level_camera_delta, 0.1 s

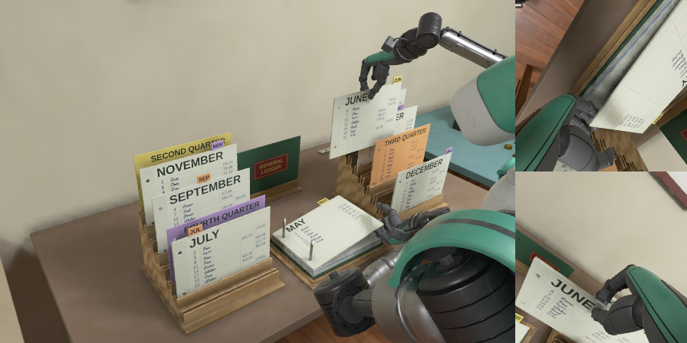R 299 368 1105, -7 99 11, -56 -13 82, 0, tips 15 40 124, 21 53 125, 9 53 124, -11 43 56, -22 41 51. L 331 652 962, -36 -3 93, 1 -100 -3, 36, tips 15 -22 124, 21 -73 126, 4 -73 125, -13 -72 121, -28 -74 109. Base. Camera 738, 1 48 88, 100 -2 0

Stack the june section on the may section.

R457481470497500499500t503529485i499485493m497486493r500500500l500500500 L526500461501500500498t500500501i500502500m500500500r500500500l500501500 B500500500
